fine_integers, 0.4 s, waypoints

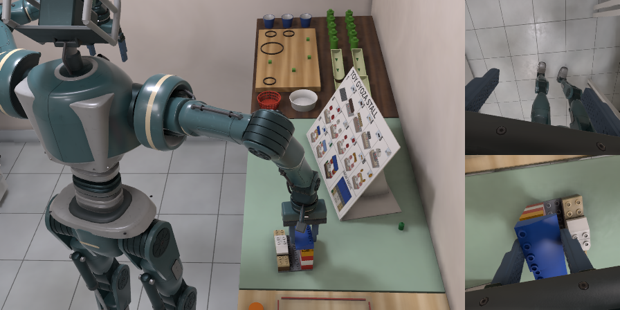R 99 -544 105, 0 -1 -100, -41 91 -1, 47. L 428 213 353, 0 0 -100, 0 -100 0, 110. Base. Camera -856 -801 1257, 69 32 -65, 37 -93 -6
9907,-54431,10488,6647,-30664,111,4674,42836,21298,35320,31403,-8,-14,11000,0,0,0

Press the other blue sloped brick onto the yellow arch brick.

9909,-54420,9772,6513,-30693,111,3721,42857,21326,35325,31402,-7,-13,11000,-7,-25,-1
